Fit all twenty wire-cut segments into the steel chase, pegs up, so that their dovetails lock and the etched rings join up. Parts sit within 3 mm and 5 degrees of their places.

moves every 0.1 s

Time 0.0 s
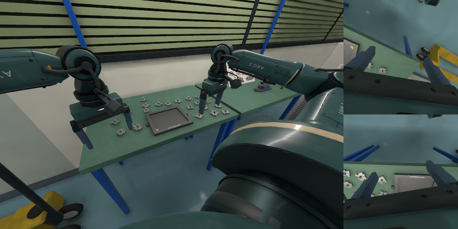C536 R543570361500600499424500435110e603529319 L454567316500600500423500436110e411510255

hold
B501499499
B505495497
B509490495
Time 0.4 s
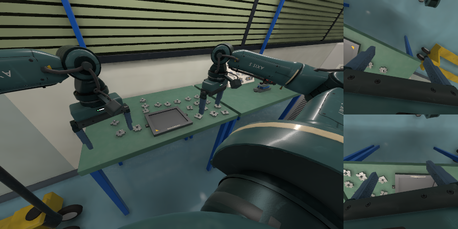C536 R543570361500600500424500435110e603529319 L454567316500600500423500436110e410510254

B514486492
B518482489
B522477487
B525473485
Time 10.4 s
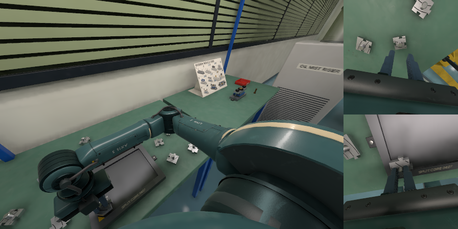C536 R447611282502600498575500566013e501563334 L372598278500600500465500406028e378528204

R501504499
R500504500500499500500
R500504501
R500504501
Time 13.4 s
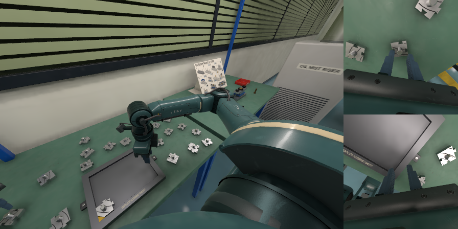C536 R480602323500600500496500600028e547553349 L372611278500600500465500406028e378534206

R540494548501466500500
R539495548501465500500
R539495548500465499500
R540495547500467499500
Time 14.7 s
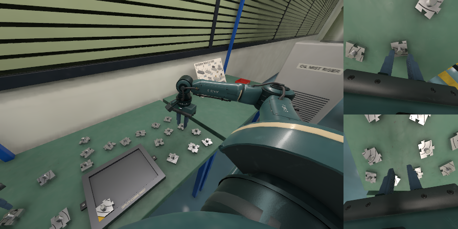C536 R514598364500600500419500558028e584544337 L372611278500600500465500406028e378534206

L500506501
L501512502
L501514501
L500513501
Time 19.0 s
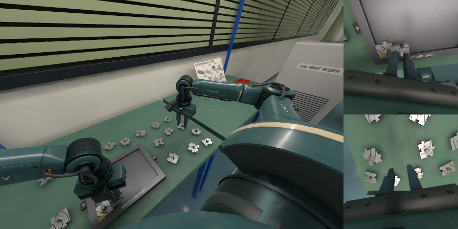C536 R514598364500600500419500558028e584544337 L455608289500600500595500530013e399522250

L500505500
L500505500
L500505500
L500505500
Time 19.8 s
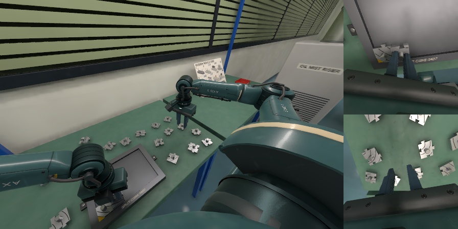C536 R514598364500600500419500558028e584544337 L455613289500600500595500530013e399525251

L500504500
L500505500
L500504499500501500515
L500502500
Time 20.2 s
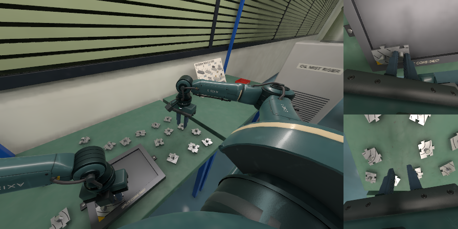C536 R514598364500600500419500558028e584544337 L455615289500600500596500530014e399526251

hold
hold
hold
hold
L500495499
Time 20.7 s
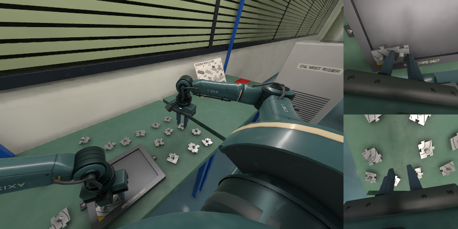C536 R514598364500600500419500558028e584544337 L455615289500600500596500529028e399526251

L500490499
L499485500500499500500
L496483499500498499500
L485486496500494500500
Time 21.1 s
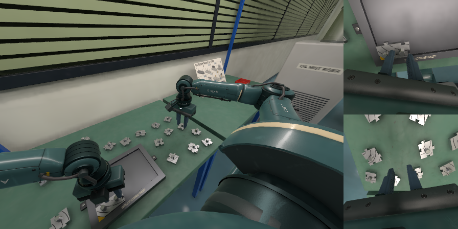C536 R514598364500600500419500558028e584544337 L453608289500600500595500532028e398523249

L473491492500489500500
L459496487500482500500
L448499484500476500500e475495459
L443503482500474500500e476497455
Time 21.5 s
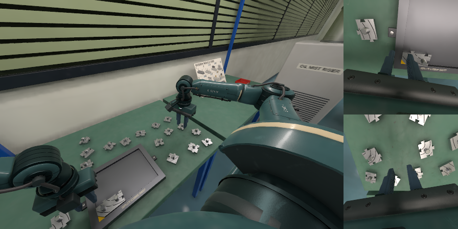C536 R514598364500600500419500558028e584545337 L433607283500600500581500559028e389521235

L444506483500475500500
L453507486499479500500
L466508489499485500500
L480507494500492501500
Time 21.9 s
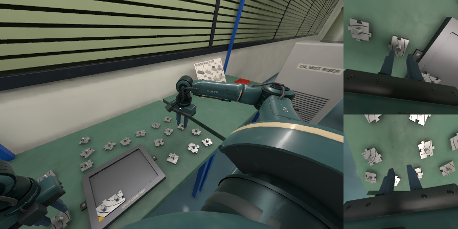C536 R514598364500600500419500558028e584544337 L415611277501600500561500579028e382523218

L491505498500497501500
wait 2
L500500500
hold
L500501500
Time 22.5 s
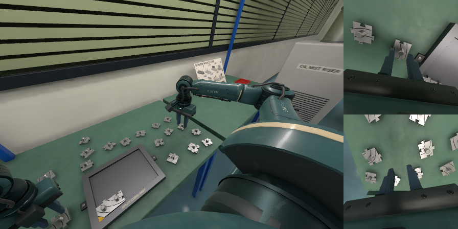C536 R514598364500600500419500558028e584544337 L414611277500600500560500580028e381523217

L501505500
L501510500
L500513500
L500513499
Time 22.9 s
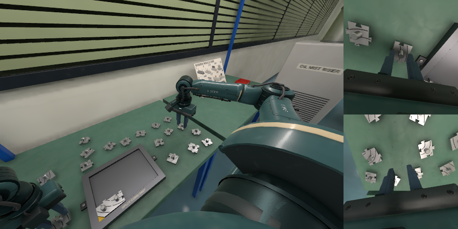C536 R514598364500600500419500558028e584544337 L414616277500600500560500580028e381525219

L500508500
L500505500500500500472
hold
hold
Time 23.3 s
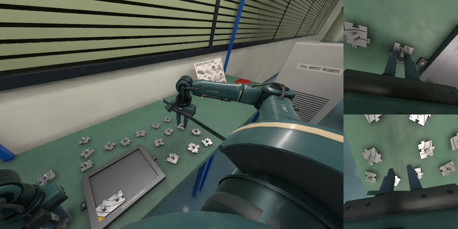C536 R514598364500600500419500558028e584544337 L414618277500600500560500580014e381527219

hold
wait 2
L500499500
L500492500
L501484501500502500500
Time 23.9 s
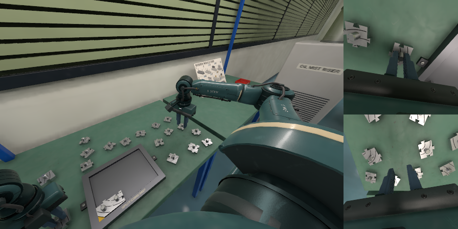C536 R514598364500600500419500558028e584544337 L414617277500600500560500580013e381526219

L505477504500510500500e503487500
L510473508500520500500e506484506
L522476515500531500500e508488516
L533485521500539500500e512495530
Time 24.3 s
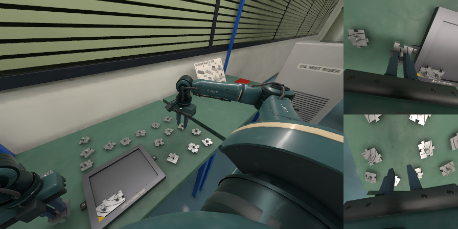C536 R514598364500600500419500558028e584544338 L419606281500600500581500558013e383521222

L544493525500542500500e517498540
L552497527500543499500e523500546
L557499524500543499500
R500500500 L558500520501543500500
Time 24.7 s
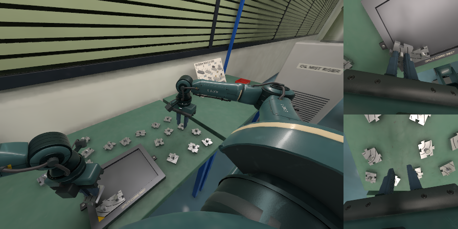C537 R514598364500600500419500558028e584544337 L441604292500600499600500496013e393521242

L552500514501542500500
L545500509500541499500
L532503505500535499500
L519506503501527499500
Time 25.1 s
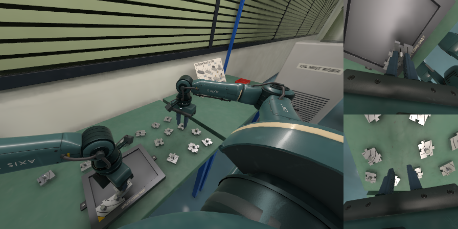C536 R514598364500600500419500558028e584544337 L461605296500600499580500440013e404524255

L508509501501516500500
L502510500500505500500
L500509500
L500506500
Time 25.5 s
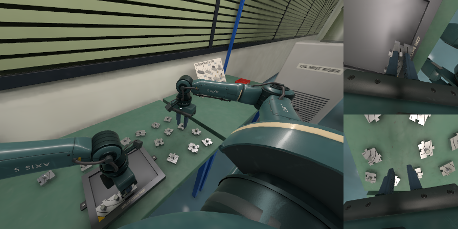C536 R514598364500600500419500558028e584544337 L463610296500600500570500429013e405527257

L500503500
hold
hold
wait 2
L500500501500501501500
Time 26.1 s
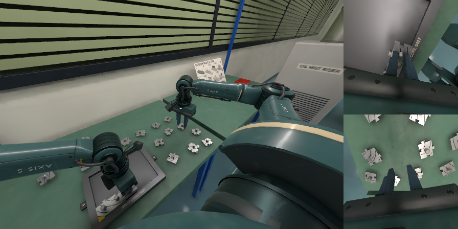C536 R514598364500600500419500558028e584544337 L463611296500600500571500429013e405528257

L500502501
L500503500
L500503500
L500503500
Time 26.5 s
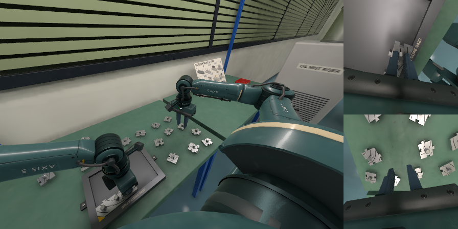C536 R514598364500600500419500558028e584544337 L463612297499600500570501429013e406528258

L500503500
L500504500
L500505499
L500505499
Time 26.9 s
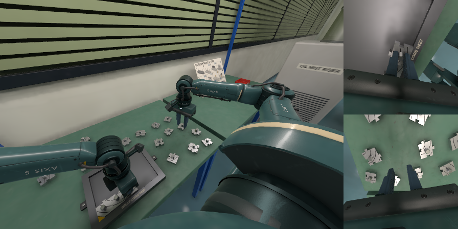C536 R514598364500600500419500558028e584544337 L463614297499600500570501429013e406529258

L500504500500500500515
hold
hold
hold
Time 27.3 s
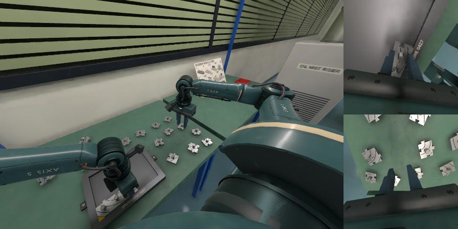C536 R514598364500600500419500558028e584544337 L463615297499600500570501429028e406530258

hold
hold
R503501501 L500495500e501495500
R507503503500498500500 L500490499e501491499
R517507508500495500500 L499485499
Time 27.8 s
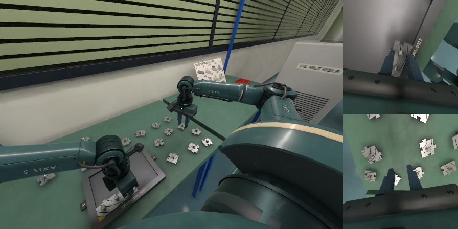C536 R516599365500600500417500556028e585544337 L463612296499600500570501429028e406528258

R526512512500493500500 L495482498500498500500
R535517516500492500500 L484483491500493500500
R539521517500491500500 L471487484500488500500
R534520515500491500500 L457490478500480500500
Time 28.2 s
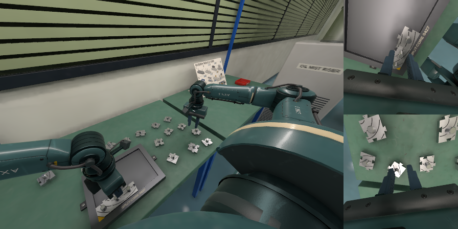C536 R532607372500600500411500545028e593543331 L454605292499600500579501439028e400523251

R526518512500493500500 L449493473500473499500
R515513507500496500500 L445494471500467499500
R506507503 L445493471499465500500e474491446
L445493471499464500500
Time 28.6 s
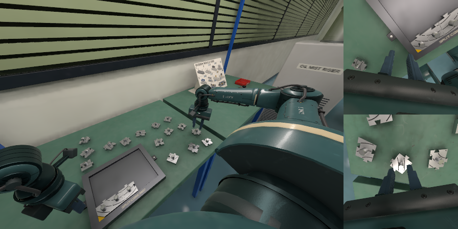C536 R537612375500600500409500540028e595542329 L429602279500600500599500485028e386520228

L445493471499464500500
R500500500 L444493471499465500500
L446493472500468501500
L451494474500474501500e497503453
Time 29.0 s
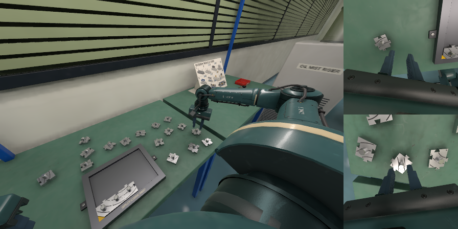C536 R537612375500600500409500541028e596542329 L408599268500600501595500531028e379521202

L458495478499481500500e500503463
L472497486499488500500e501502478
L486499493500495501500e501502490
L494499498500498501500
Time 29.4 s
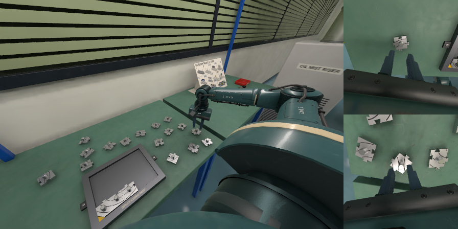C536 R537612375500600500409500541028e595542329 L395598261500600500587500550028e380522189

hold
hold
hold
R499505500
R498510499
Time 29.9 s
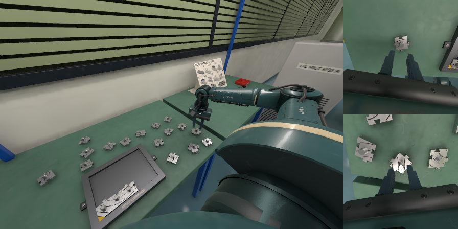C536 R537613375500600500409500541028e595543329 L394598261500600500586500551028e380522190

R499513499
R499513500
R499509500
R500505500500499500472
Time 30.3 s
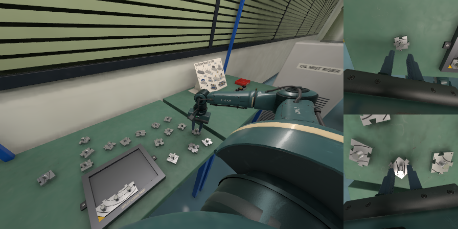C536 R537618375500600500409500541028e594544330 L394598261500600500586500551028e380522189

hold
R500501500
hold
hold
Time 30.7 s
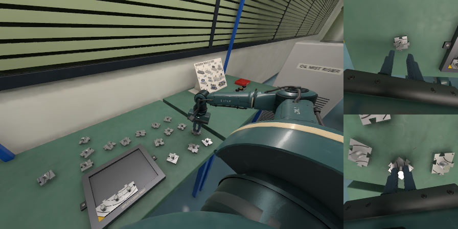C536 R537618375500600500408500540014e594544330 L394598261500600500586500550028e380522190

hold
R500499500
R500495500
R499490499501502500500
R494484496501511500500
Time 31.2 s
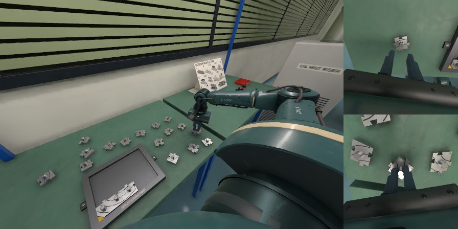C537 R537616374500600500409500541013e595543329 L394598261500600500586500550028e380522189

R487480492500520500500
R475484485499530500500
R464490477500539500500
R456495470500543501500e482504515
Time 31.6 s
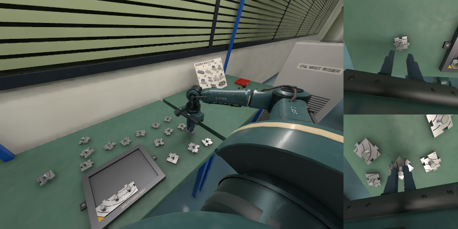C537 R524610366500600500442500582013e592544332 L394598261500600500586500550028e380522189

R453498464500543501500e477504517
R452499461500543501500
R453500458499543501500
R455500456499544500500
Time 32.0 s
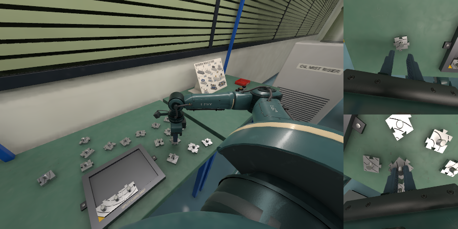C536 R503610348500600500504500600013e580548340 L394598261500600500586500550028e380522190

R457499455500544500500
R459499453500543501500e457512515
R461500451500543501500e453512513
R464500449499543500500e450514510
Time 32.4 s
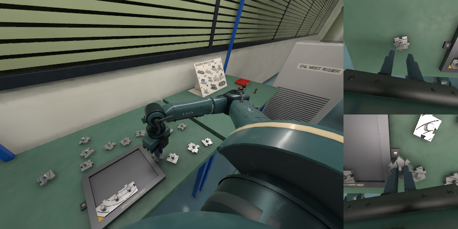C536 R485609327500600501564499577013e560554347 L394598261500600500586500551028e380522190

R467500449499543500500e447515505
R471500451500544500500
R476500457500543501500
R483500469500536501500
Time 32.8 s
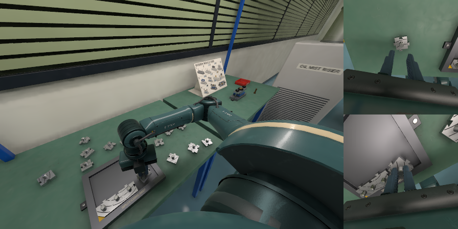C536 R473610306500600500597500523013e538561347 L395598261500600500586500550028e380522190

R490501481499527500500
R496502492499516500500
R499502498
R500502500
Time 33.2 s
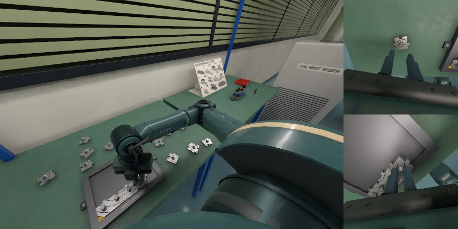C536 R472611303500600500600500503013e533564346 L394598261500600500586500550028e380522190

hold
R500500500
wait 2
R500500500
hold
R500502500
R500503500
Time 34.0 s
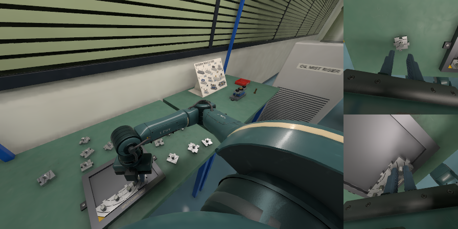C536 R472611303500600500600500504013e533564346 L394598261500600500586500550028e380522190

R500504500
R500504501
R500504501
R500504500
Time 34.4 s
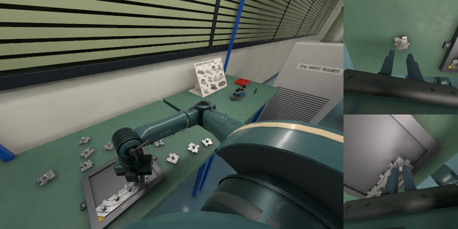C536 R471614303500600500600500504013e533565346 L394598261500600500586500551028e380522189

R500504500
R500504500
R500503500500500500515
hold
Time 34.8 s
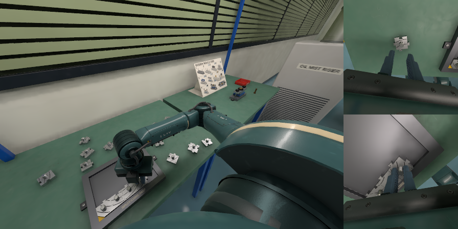C536 R472616303500600500600500504013e534566345 L394598261500600500586500551028e380522190

hold
hold
hold
hold
R500496499
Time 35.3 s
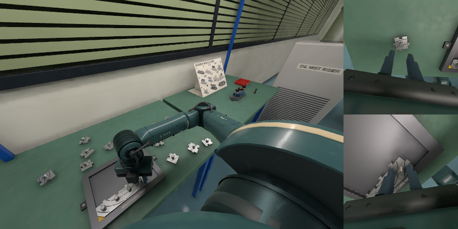C536 R471616303500600500600500504028e534566345 L394598261500600500586500550028e380522190

R500491500
R501486501
R504484503
R511486510
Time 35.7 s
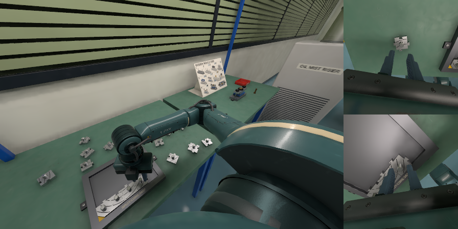C536 R472611303500600500600500504028e534563346 L394598261500600500586500550028e380522190

R520491517
R531496527
R540500535
R544503538
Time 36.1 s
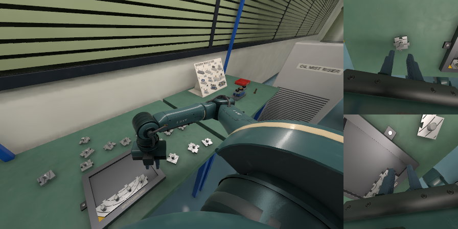C536 R485608315500600500600500503028e553559347 L394598261500600500586500551028e380522189

R542505537e561481489
R535507530
R526507523501500500500
R515506513
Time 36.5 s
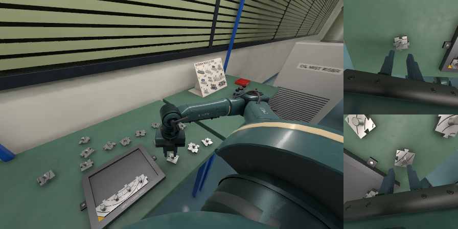C536 R500610328500600500600500504028e575552342 L394598261500600500586500551028e380522189

R506505505
R502503502
hold
hold
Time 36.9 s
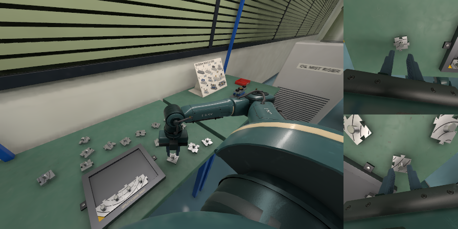C536 R503612331500600500600500504028e577552341 L394598261500600500586500551028e380522189

hold
R499505500
R500511499
R500513499
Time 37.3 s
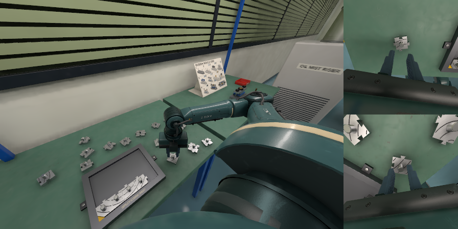C536 R502615330500600500600500504028e577553341 L394598261500600500586500550028e380522189

R500512500
R500508500
R500505500500500500472
hold
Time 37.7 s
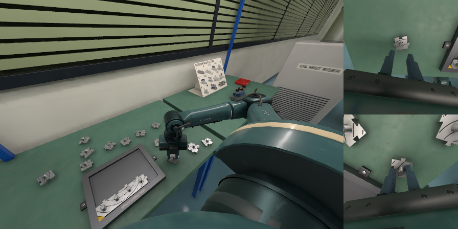C536 R502618330500600500600500503019e577554341 L394598261500600500586500550028e380522189

R500501500
hold
R500499500
R500495500
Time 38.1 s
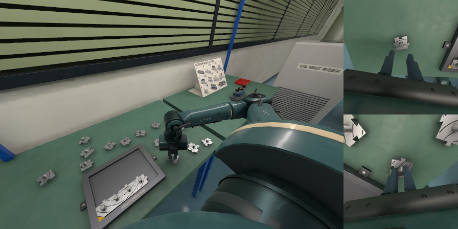C536 R503618330500600500600500503013e577554341 L394598261500600500586500550028e380522189

R499490499500499500500
R497484497500495500500
R493481493500488500500
R484484487500478500500
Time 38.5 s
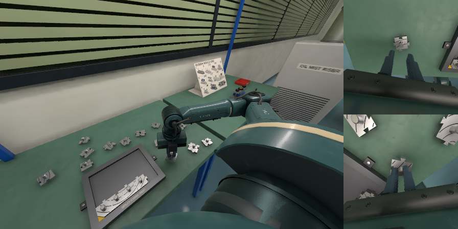C536 R500611328500600500599500517013e575553342 L394598261500600500586500550028e380522189

R477490480500469500500
R471495475500462500500
R468498471500459500500
R469499473500460500500e456506509
